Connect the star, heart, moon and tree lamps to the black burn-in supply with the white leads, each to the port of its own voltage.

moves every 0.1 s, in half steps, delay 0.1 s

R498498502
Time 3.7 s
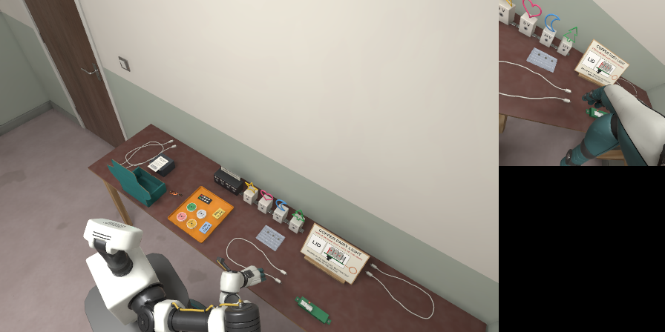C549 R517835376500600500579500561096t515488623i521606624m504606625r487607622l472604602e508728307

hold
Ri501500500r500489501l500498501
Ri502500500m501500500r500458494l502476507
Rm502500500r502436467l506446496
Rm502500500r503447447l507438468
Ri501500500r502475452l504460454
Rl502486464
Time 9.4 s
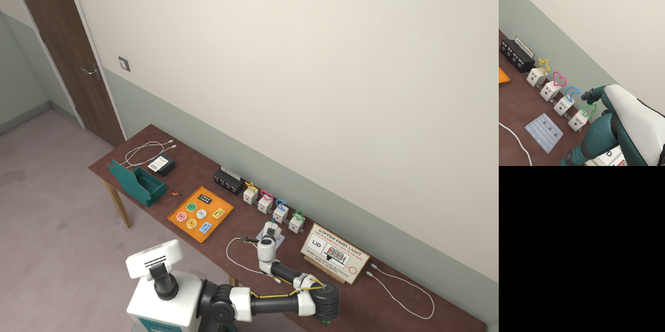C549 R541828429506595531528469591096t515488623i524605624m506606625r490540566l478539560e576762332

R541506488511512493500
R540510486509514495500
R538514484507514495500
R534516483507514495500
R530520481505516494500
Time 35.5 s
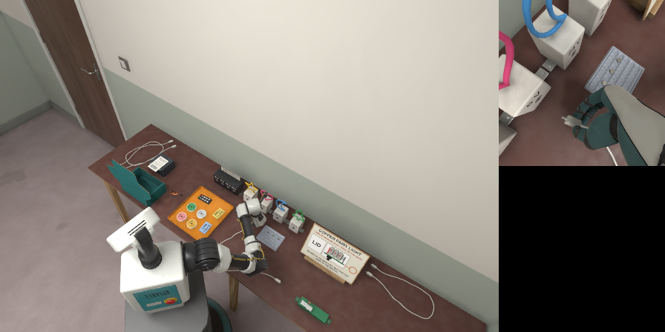C549 R528890488464582545574554460006t515536624i525558625m506557624r490543556l478541551e523835395

R503496508493506505500
R508496517487510509500
R513494526481514512500
R515496530476516516500
R513496528481514512500
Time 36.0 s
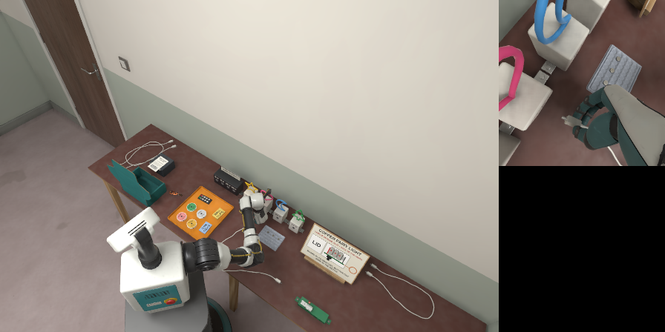C549 R530890492462584538565554447006t515536624i525558625m506557624r490543556l478541551e519834404

R510496521487508507500
R510496517
R510494515500502500500
R507496509
R502496502500500500500
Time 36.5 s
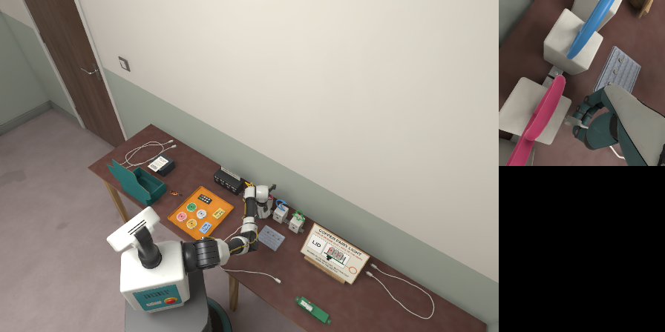C549 R534890498459585534559553439006t515536624i525558625m506557624r490543556l478541551e513830418

hold
hold
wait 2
R498496496
R496494496
hold
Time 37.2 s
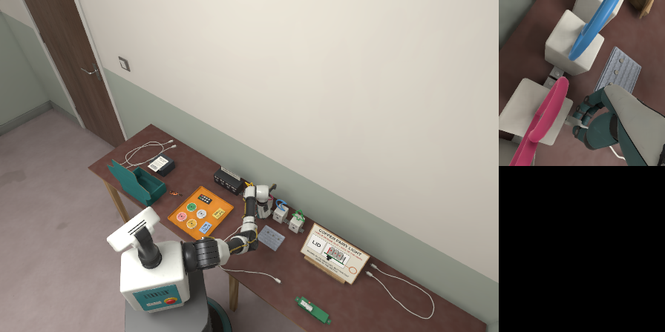C549 R534890498459585534560553439006t515536624i525558625m506557624r490543556l478541551e513830419

hold
hold
R504498500
R508498501
R506496503
R504496504
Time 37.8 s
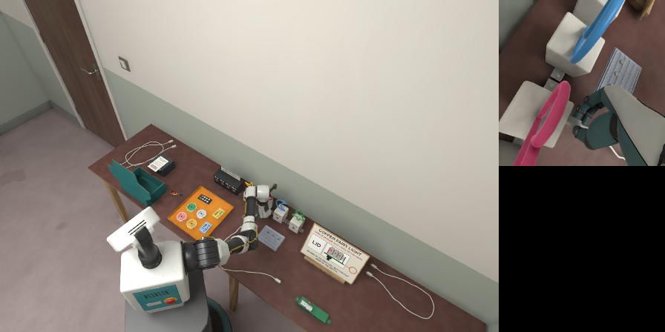C549 R535890498459585534560553439006t515536624i525558625m506557624r490543556l478541551e513829420

R504496504
R504496504
hold
hold
R503494506
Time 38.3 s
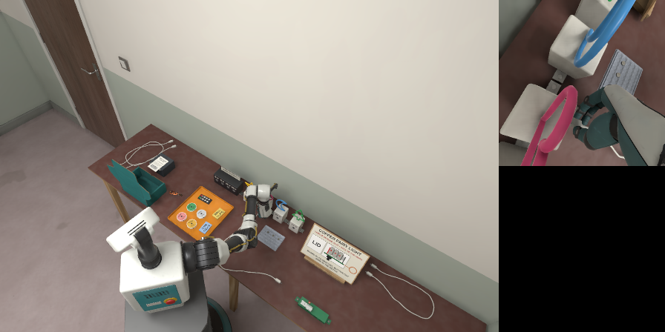C549 R536890499459585533559553439006t514537624i524557625m506557624r490543556l478541551e512828422

R505492511
R507492513
R507492515
R508490517
R508490517
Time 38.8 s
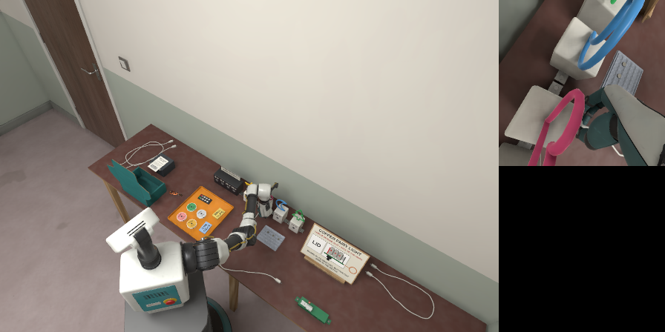C549 R536890500458585532559552439005t512537623i524557625m506558624r490543556l478541551e511827425

R508490517
hold
hold
hold
R506488519
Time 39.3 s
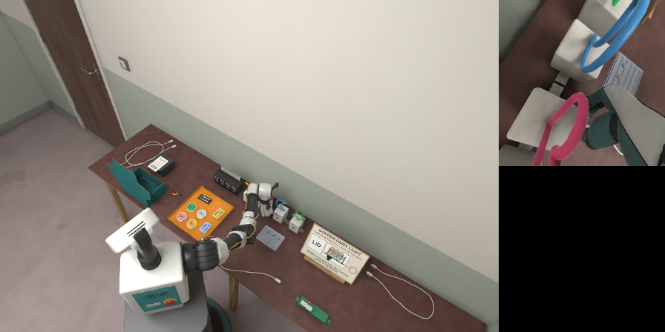C549 R537890501458585532559552438005t510538623i524557625m506559625r490543556l478541551e510826426

R508488523
hold
hold
R502488520t508519493i497488496m500487495r500501499
R498488520t507515495i497490497m500489496
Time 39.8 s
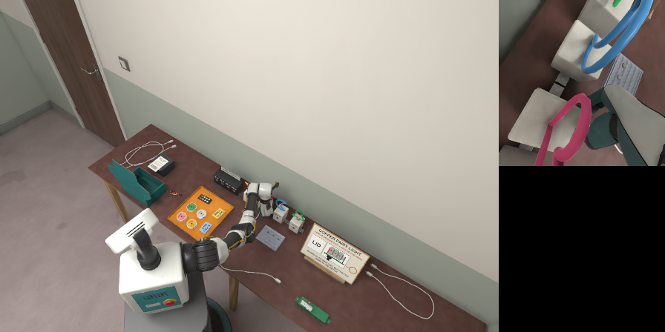C549 R537890501458585532559552438005t509539623i524558625m505560625r490543556l478541551e509825428

Rt507512496i498491497m500490497
Rt507510497i498491497m501490497
R502488520t507509497i499491497m501491497
R504488523t506508498i499492497
Rt506507498m500491497
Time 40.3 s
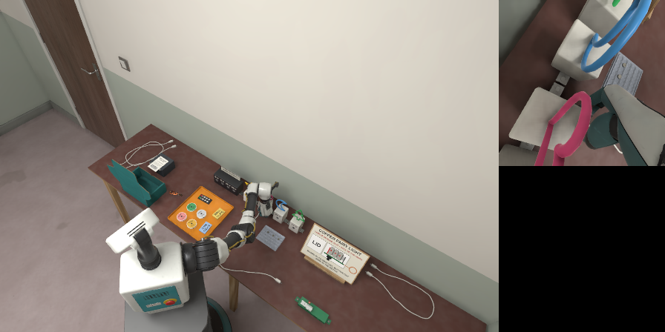C549 R537890501459585532559552438006t510539623i524559626m505561626r490543556l478541551e509825428

R503488524
Ri498492498m501491497
Rt505506499
hold
R503492514
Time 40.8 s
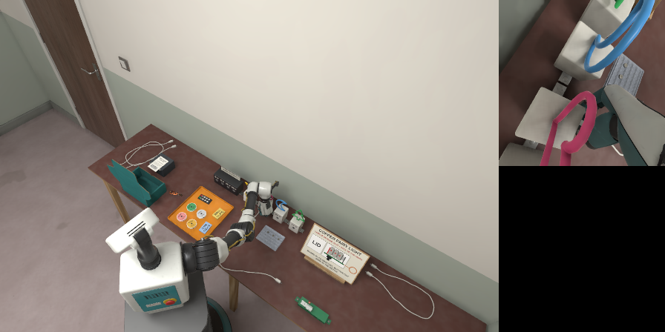C549 R538890503459585532559552438008t512538624i524560627m506563627r490543556l478541551e509824429

Rt504507498i499492497
R495492506
R494492501
R492492499i499493498
R492494499
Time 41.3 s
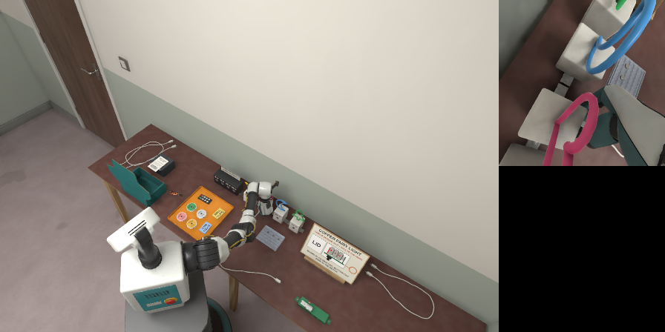C549 R538890503459585533559552439008t513538624i524560626m507562627r490543556l478541551e509825428

hold
R494494499
hold
hold
R498496498500500500500
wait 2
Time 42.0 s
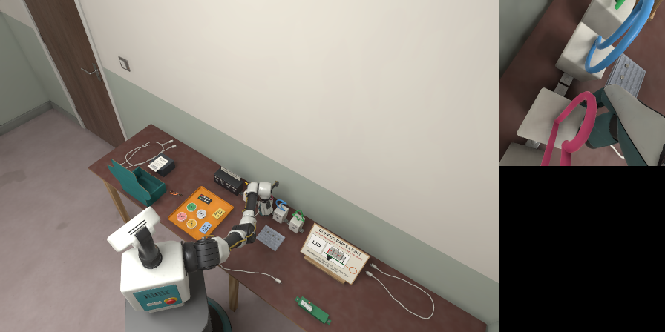C549 R537890503459585533560552439008t513537624i525560626m507561627r490543556l478541551e510826427

hold
R498496498
hold
Rt501508497i499495498m499493497
hold
Rt501506498i499496499m499495498
Rt501502500i500499500m500499500
Rt501499500i500501500m500501500
Rt501497500i500503500m501503500
Rt500495500i500506499m500505499r500500501
Rt501490500i500510499m500508498r500499502l500499501
Rt501492500i499506499m499505498r500498506l500498505
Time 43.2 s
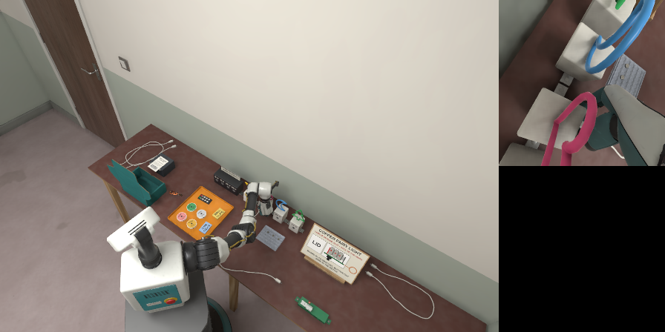C549 R538890503459585533560552439014t513534624i524562626m507564627r490543556l478541551e510826427

Rm499502499r500499504l500499504
R499492494t501499500i499499500r500498506l501499506
R501476486i500499500m500499500r500499505
R504464476502498500500l501499504
R503464468500492498500l500500502
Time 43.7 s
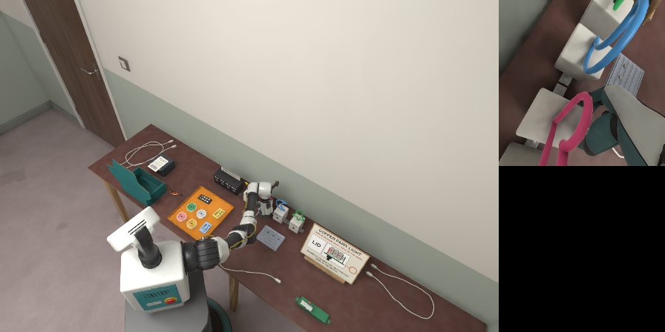C549 R538888502459585533560552439027t515526624i523568625m506568625r490541563l479539557e511826425

R502468466498482496500r500500501
R501474472499464490500l500500501
R500478478499448486500
R500482482497442486500
R500484484497440486500
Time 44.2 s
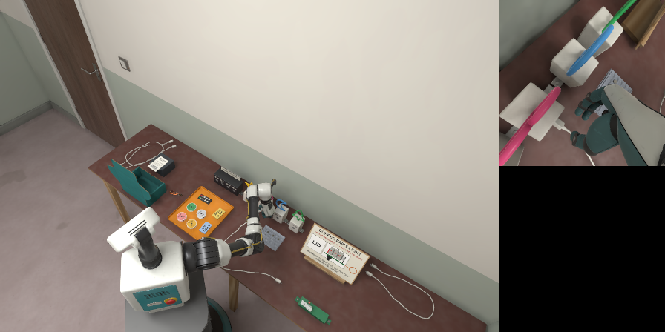C549 R539881494458588522577547457026t515526624i524568625m506568625r490540566l478539559e519828414

R498488484497440490500
R496492481495440491500
R494494481493440493500
R494492481493440493500
R494490483492440495500
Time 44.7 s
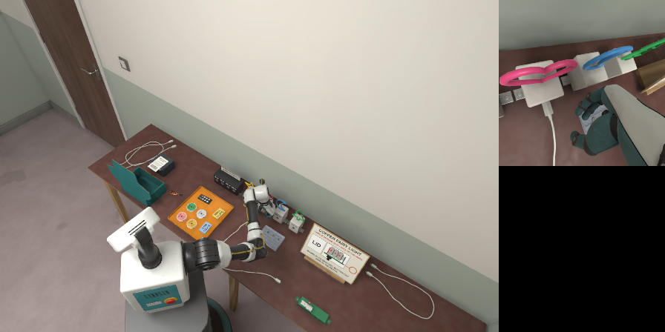C549 R539879489462592495592538505026t515526624i524568625m506568625r490540566l478539560e523830408

R493490485490438497500
R493490487490438497500
R495490489490440499500
R497488490490440499500
R497488490490440499500
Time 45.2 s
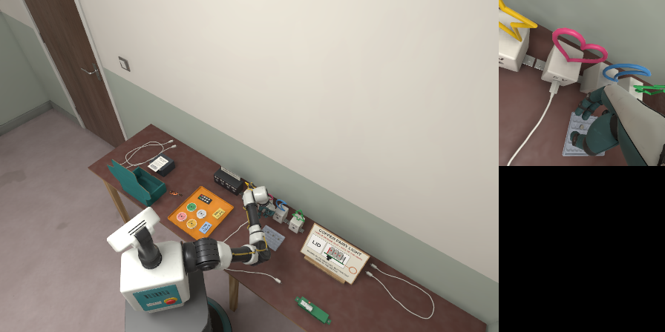C549 R538877484476592468576538553026t515526624i524568625m506568625r490540566l478539560e526828404

R495492487488440501500
R495492487488440503500
R495492489488440503500
R497494490489440505500
R497492490489440505500
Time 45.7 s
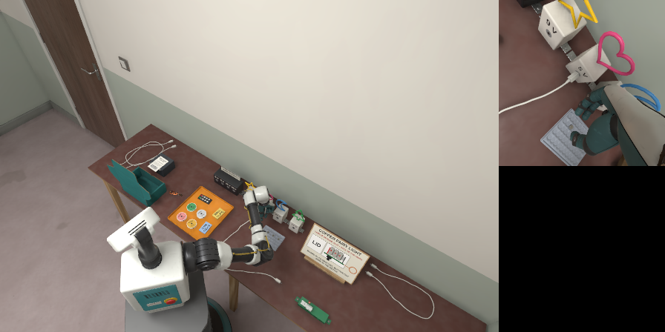C549 R539875481499587451536546581026t515526624i524568625m506568625r490540566l478539560e529826404

R501490490489440505500
R503488494489438507500
R503488494491440507500
R501490492491440507500
R501490490491440509500
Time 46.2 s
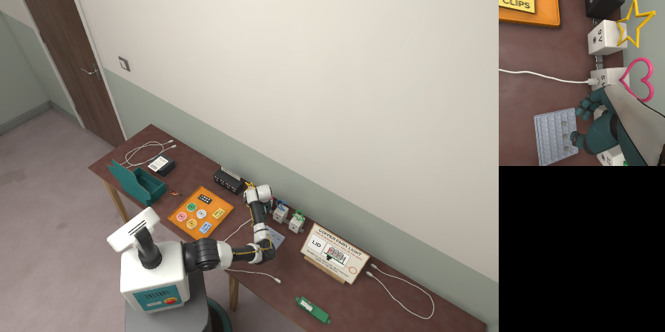C549 R540874479522583449489554583026t515526624i524568625m506568625r490540566l478539560e531823404

R501490490491440511500
R499492488491440513500
R499492486490442515500
R499492486492440515500
R499492486494442516500
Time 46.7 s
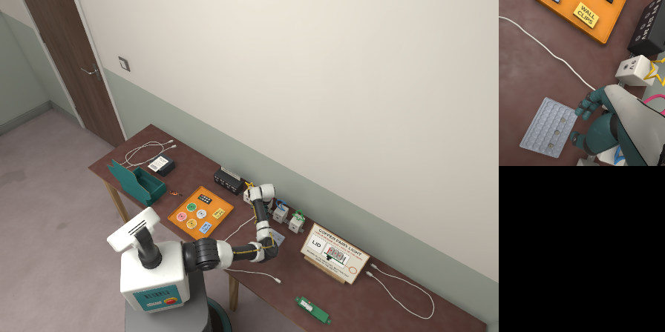C549 R541872476541583461437556554026t515526624i524568625m506568625r490540566l478539560e534820405

R500490484494442517500
R500490484494442519500
R499490486496446518500
R499490488496456516500
R499492490499470512500
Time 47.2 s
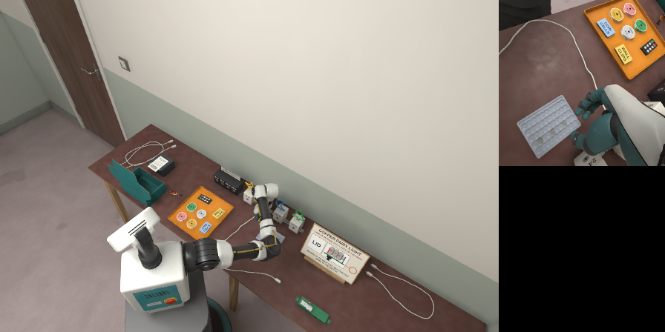C549 R542871473543588481411545508026t515526624i524568625m506568625r490540566l478539560e537816405

R499494494499484506500
hold
hold
hold
hold
hold
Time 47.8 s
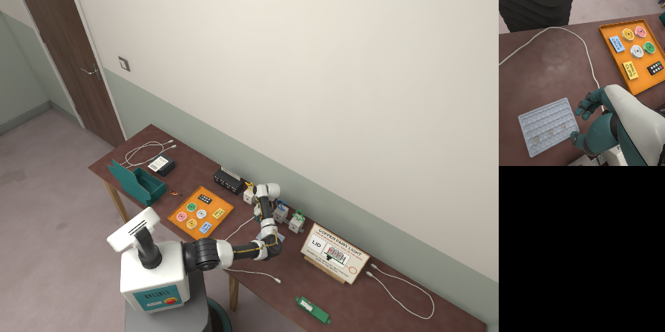C549 R542870472540590486408540495026t515526624i524568625m506568625r490540566l478539560e537815405

R498498500
hold
hold
hold
B499503494
B498509479
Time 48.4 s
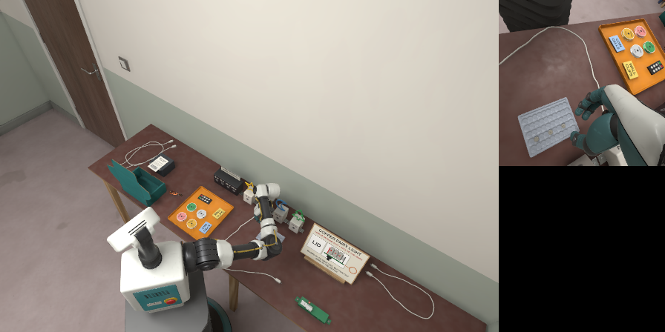C549 R542870472540590486408540495026t515526624i524568625m506568625r490540566l478539560e537815405

B497517462
B497521454
B496521456
B497515468
B499506486
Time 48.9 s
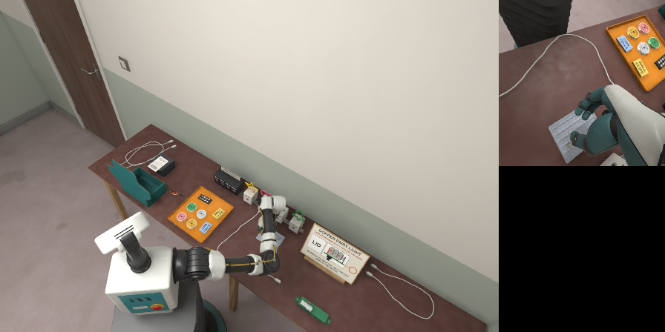C549 R547870451538590480409540508026t515526624i524568625m506568625r490540566l478539560e534815387

hold
hold
hold
hold
hold
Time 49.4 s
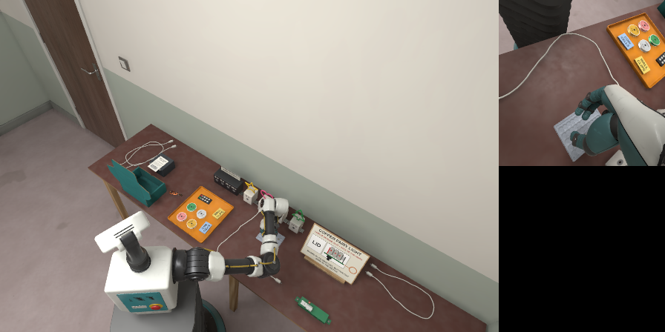C549 R549871451537591480409540509026t515526624i524568625m506568625r490540566l478539560e533816385

hold
hold
hold
hold
R499502486498492502500
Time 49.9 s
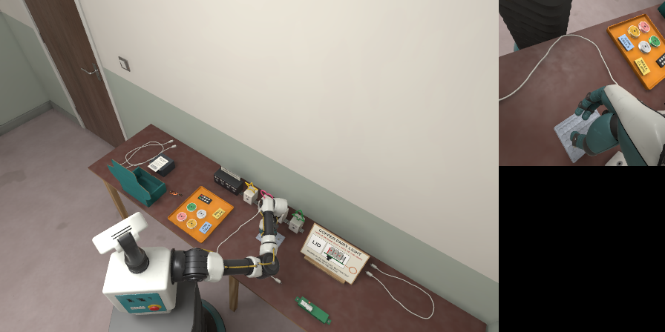C549 R548870450538590480409540509026t515526624i524568625m506568625r490540566l478539560e533815385

R499506470493480505500
R503510452491468511500
R506516438488460517500
R507520428488452521500
R508522422487450525500
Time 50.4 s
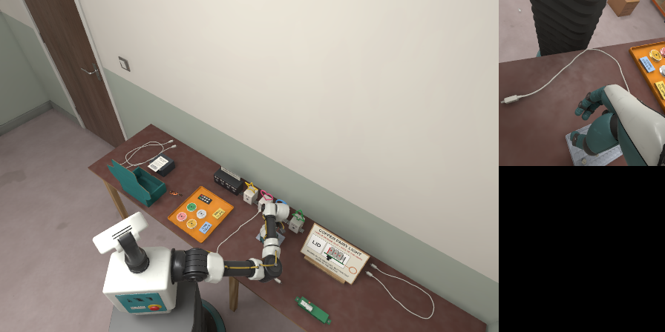C549 R549874439534593483407530481026t515526624i524568625m506568625r490540566l478539560e535813380

R504526420491450527500
R502532420495452528500
R498536419499452528500
R496536419501452528500
R504524424503450524500
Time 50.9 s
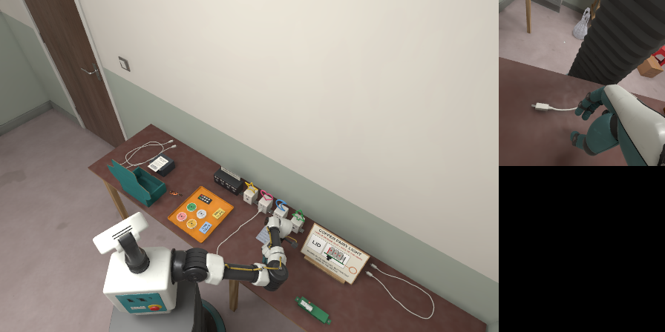C549 R550884417515598490422506438026t515526624i524568625m506568625r490540566l478539560e540807371

R513514435506452519500
R513510455503466510500
R507510473502482504500
R501506488
R498498496500498500500
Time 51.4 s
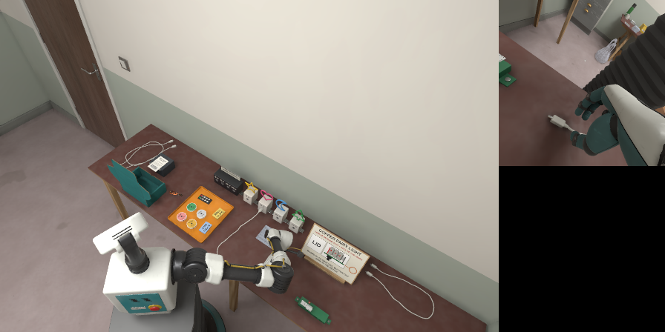C549 R553889404506600496444500417026t515526624i524568625m506568625r490540566l478539560e544796366

hold
hold
R509508493
R520522486
R518532486
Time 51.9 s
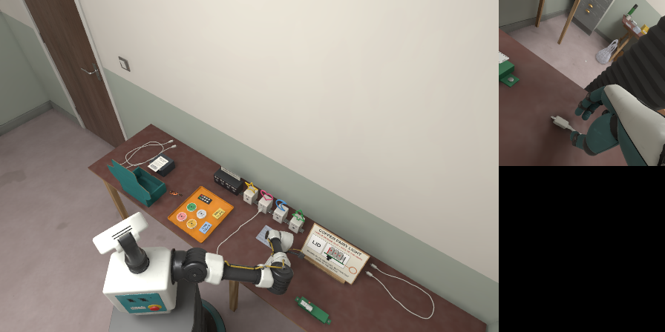C549 R554891403506600496445500417026t515526624i524568625m506568625r490540566l478539560e544798365

R509534493
R500528496
R498518500
hold
hold
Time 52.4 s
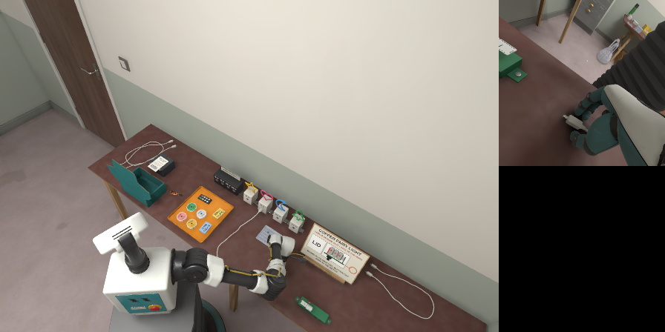C549 R556898401505600496445500417026t515527624i524568625m506568624r490540566l478539560e538810363

Rt500502500i500499500
Rt501507499i500497500m500498500r500500498l501501498
Rt501510498i499495499m500496499r500500497
R498500500t502518495i499491498m500492498l501500497
Rt502521493i499489497m499489497r500500497l500500498
Ri499491497m499491497r500500497l500500498
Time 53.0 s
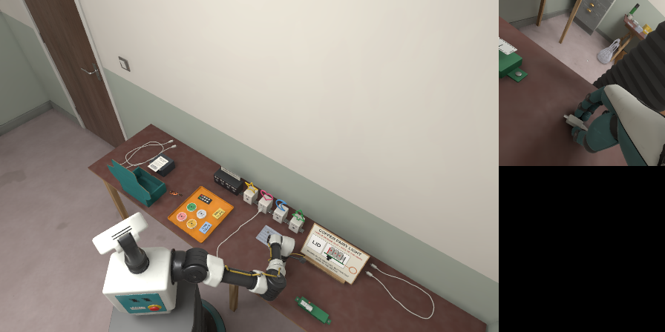C549 R556899401506600496445500417012t516536622i523563624m506564623r490541563l479540557e538811363

Ri499489497m499492498l501500498
Rt501514494i498488496r500500497l501501498
Rt502515494i498489497m500492498l501501498
R498496502t502516493i498489497m500492497r500501497l500500498
R498478502t502517493i499488497m500491497l500500498
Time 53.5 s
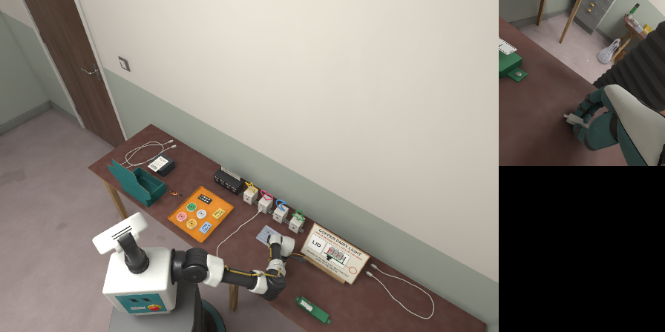C549 R556899401506600496445500417006t516540622i523562624m505560623r490540560l479540554e538811363

R496456502
R491442505t502515494m500492497r500501498l500501498
R485442508498504500500t501514495i498490497
R481462510492524497500t502517494i498488496m500491497
R479482510488544497500t502519493i497487496m500490496r499501499l500501499
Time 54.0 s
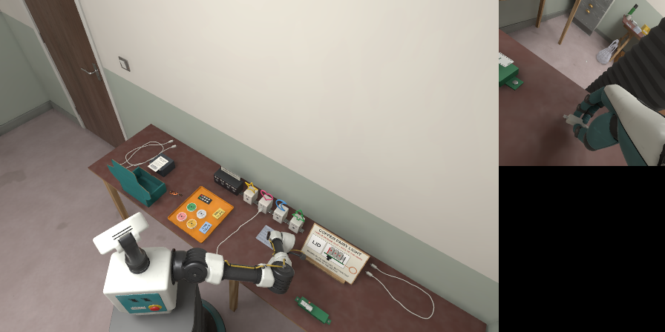C549 R555889402506600496444500417006t516539622i524561625m506560624r490542557l478541551e545794366

R477490510484554496500t502517494i498489497m500492497
R476486514479556494500t501513495i498491497m500493497
R476480518475556491500t501514495i498490497r500501500
R478474520473554491500
R482468520471554489500
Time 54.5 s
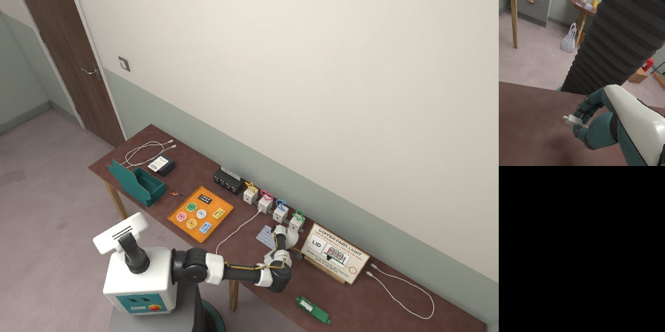C549 R549885405505597476412493454006t516538623i524560626m506559625r490543556l478542551e543801368

R484464520469554487500
R486462521467554487500
R486460521467552487500
R486460521467552487500
R484460520465552488500
